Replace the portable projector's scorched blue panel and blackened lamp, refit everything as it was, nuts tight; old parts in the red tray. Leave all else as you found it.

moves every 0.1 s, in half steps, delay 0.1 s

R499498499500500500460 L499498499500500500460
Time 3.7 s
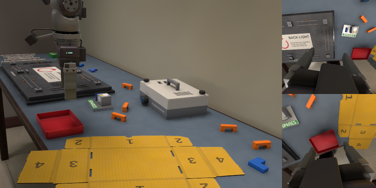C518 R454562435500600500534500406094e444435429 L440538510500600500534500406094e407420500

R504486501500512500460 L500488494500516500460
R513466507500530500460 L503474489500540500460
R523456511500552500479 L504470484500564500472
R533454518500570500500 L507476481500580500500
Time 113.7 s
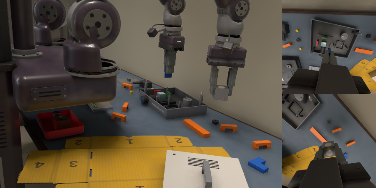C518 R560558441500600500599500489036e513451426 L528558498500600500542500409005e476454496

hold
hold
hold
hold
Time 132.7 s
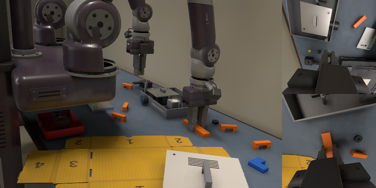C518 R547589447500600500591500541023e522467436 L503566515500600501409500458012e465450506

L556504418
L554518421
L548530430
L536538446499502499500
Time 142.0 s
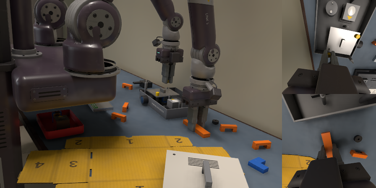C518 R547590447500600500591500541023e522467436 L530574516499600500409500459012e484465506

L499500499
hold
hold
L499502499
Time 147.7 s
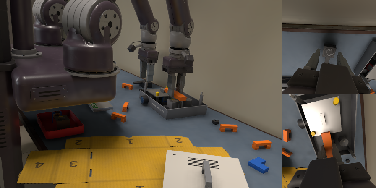C518 R534575483500600499591500540023e507461452 L510582555500600500543499410057e476469530

R501510499 L499530499
R499510499 L499526499
R499510499 L499518499
R500508497 L501510499
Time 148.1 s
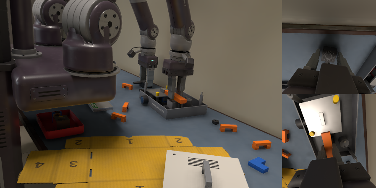C518 R534578483499600500592501540023e508463453 L510588555500600499543499410057e478473532

hold
hold
hold
L499498499501502501500
R500502497500500500515 L499498499501502501460
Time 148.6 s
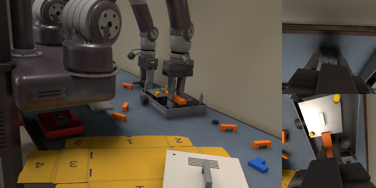C518 R534578483499600500591501540023e509463453 L511589555500600500543499410057e478474532

L500498497500500500460
L500498497500500500460
L499498499500500500490
R497494497 L499494499500500500490
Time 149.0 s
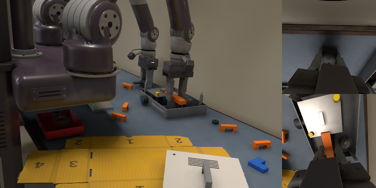C518 R535579483499600500591501540038e509464454 L511589555500600500542500409043e479474532

R497476492 L503476491501500499490
R500458480500502500500 L507456481
R500452450500506500500 L519444460500500500500
R501458421500512500500 L531444439
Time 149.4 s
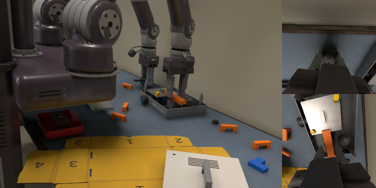C518 R535574481499600500592501540038e507460451 L511585553501600501542500409043e477470529

R501466404500514500500 L541448423
R499474397500514500500 L545456416
R501480395500514500500 L545466416
R499484394497514500500 L548470413
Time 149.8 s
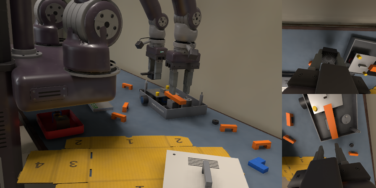C518 R535567462500600501595500531038e504451437 L520574538500600501542501409043e479463518

R499488394497514500500 L548474410
R499490394497514500500 L546478409
R501490392497516500500 L548484407
R501492392497516500500 L549488409
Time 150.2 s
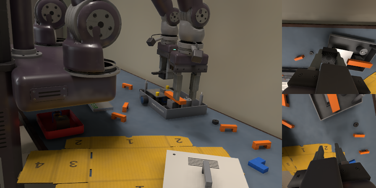C518 R535564440499600501598500521038e502447424 L530569519500600501542501409043e482462507

R499494394497514500500 L548494410
R499496394496514499500e501494456 L548502410499502499500
R501498392496516499500e505496457 L544516417
R499498394497516500500e505500457 L537528430
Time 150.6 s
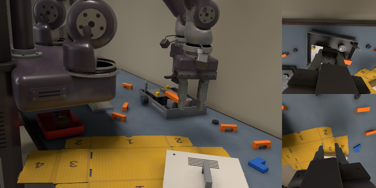C518 R535562417500600501600500510038e500445414 L540568499499600501541501409043e488465497

R499498394497514500500e503504456 L523536456
R499500394497514500500e508508455 L511536480
R499502394497514500500e512510453 L504524493
R501504395496514499500e512512450 L500508497499500499500
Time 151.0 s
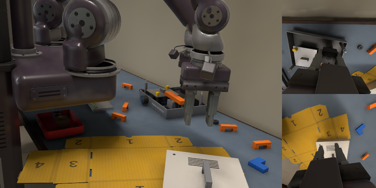C518 R535563394500600502600500499038e501445404 L546575489500600501541501409043e493473491

R498508401496514499500e515516450
R498512410497512500500e516520452
R500518431497510500500e518520459
R499522458497506500500
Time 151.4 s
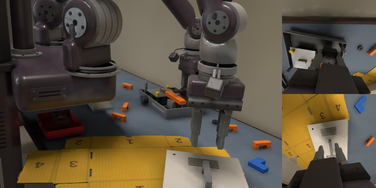C518 R535565372500600501599500489038e504448393 L546576488500600500541500409043e493474491

R498514479
hold
hold
hold
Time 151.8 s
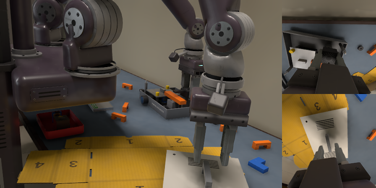C518 R535568367500600500599500486038e506451388 L546576488500600500541500409043e493474491

hold
hold
R497498503
hold
hold
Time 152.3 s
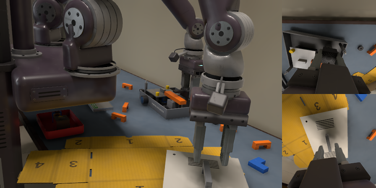C518 R535568367500600500599500486038e506451389 L546576488500600500541500409043e493474491

hold
R497504500500502500489e497510503 L497498503
R494512500 L496498507
R494520500 L496500504
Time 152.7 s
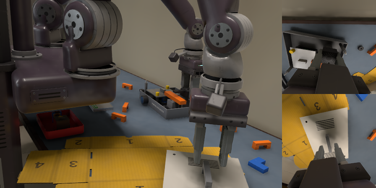C518 R535569367500600500599500486027e506451389 L546576489500600500541500409043e493474491

R497526500 L499502501
R500532500 L497508500
R499532501 L497510500
R499524501 L497510500
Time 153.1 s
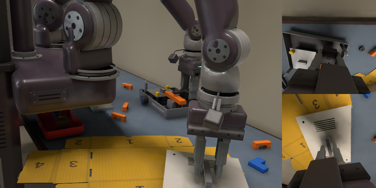C518 R535575367500600500599500485027e508455387 L546578489500600500541500409043e493475491

R497516500 L499508501
L499504501
hold
hold
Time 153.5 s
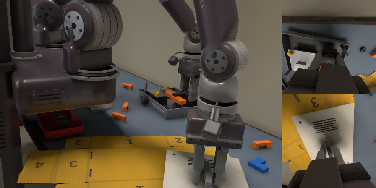C518 R535579367500600500599500485027e511458385 L546579489500600500541500409043e494476491

R499498501
R499498501500500500473 L497500500500500500515
hold
hold
hold
